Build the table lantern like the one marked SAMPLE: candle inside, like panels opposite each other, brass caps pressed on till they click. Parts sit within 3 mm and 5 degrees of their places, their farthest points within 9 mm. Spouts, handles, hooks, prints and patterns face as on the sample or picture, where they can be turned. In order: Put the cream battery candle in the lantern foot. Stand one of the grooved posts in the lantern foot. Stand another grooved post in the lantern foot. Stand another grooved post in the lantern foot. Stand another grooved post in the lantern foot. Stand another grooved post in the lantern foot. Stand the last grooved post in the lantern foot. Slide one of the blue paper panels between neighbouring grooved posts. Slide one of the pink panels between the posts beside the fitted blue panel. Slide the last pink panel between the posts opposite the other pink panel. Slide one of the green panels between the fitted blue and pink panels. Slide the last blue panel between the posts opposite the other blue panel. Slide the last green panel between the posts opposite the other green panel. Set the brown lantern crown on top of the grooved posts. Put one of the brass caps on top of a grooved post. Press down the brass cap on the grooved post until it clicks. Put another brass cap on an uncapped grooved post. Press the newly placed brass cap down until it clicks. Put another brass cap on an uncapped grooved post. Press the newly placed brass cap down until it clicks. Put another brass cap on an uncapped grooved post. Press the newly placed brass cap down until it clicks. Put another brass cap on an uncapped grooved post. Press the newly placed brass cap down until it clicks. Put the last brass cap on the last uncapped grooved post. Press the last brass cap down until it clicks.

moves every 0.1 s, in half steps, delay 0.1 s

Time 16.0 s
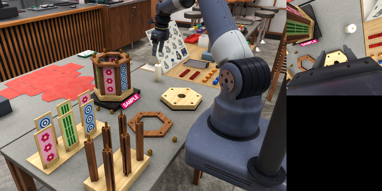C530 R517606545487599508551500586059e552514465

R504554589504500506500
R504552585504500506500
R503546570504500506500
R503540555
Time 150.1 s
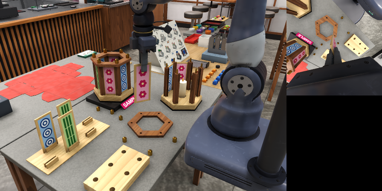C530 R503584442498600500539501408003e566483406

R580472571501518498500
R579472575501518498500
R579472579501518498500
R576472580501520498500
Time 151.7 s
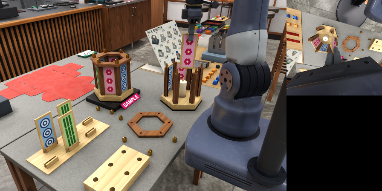C530 R551571492499600501498501400003e572484415

hold
hold
R500500500
R498500499
hold
R498500499
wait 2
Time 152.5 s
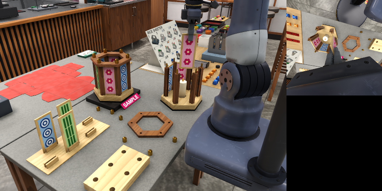C530 R550572492499600501498501400003e572484415

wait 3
R502510501501500498500
R504520501499498497500
R502522501499498497500
R502522501
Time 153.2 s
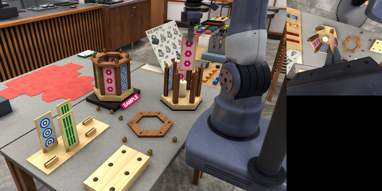C530 R551574492500600500499500400003e571484416

R500520500
R503516499
R500510500
R500508500
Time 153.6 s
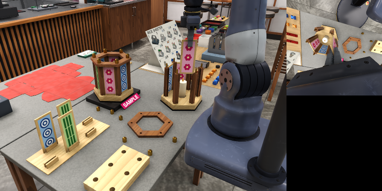C530 R551578492501600500499500400003e571484418

hold
hold
hold
R501512498
R501530498
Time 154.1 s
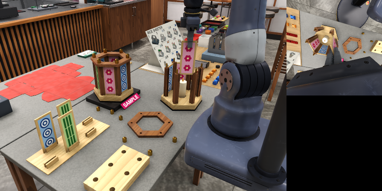C530 R551579492501600500499500400003e571484418

R500550500500498500500
R500568500
R500574500
R500578500
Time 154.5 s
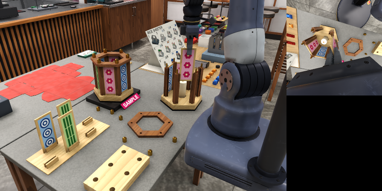C530 R551589492501600500500500400003e569485423

R500576500500498500500
R500576500
R500570500
R500560500
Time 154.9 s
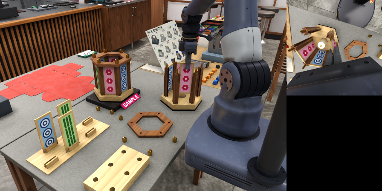C530 R550606492501600500501500400003e566489434

R500546500
R501530498
R501518498
R502512501
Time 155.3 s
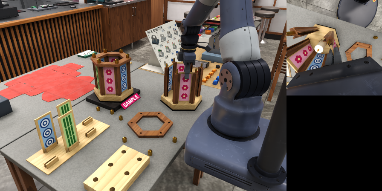C530 R550617492501600500501500400003e564493441

hold
hold
hold
R500502500500500500514
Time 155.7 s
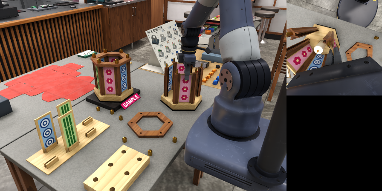C530 R551618492501600500501500400003e564493442

hold
hold
hold
hold
